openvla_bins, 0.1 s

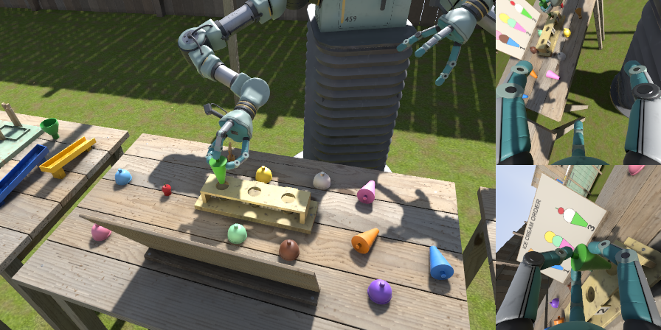R -72 -14 908, -39 80 -46, 19 56 81, 33, tips 0 -19 146, 26 10 147, -26 10 146. L 462 -281 964, -66 67 34, -31 -65 69, 142, tips 0 82 147, 71 -41 147, -71 -41 147. Base. Camera 732, -8 -75 -66

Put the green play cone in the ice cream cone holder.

128 133 133 129 128 128 33 128 128 128 128 128 128 128 128 128 128 128 128 128 128 128 255 128 128 128 128 128 128 128 128 128 128 128 128
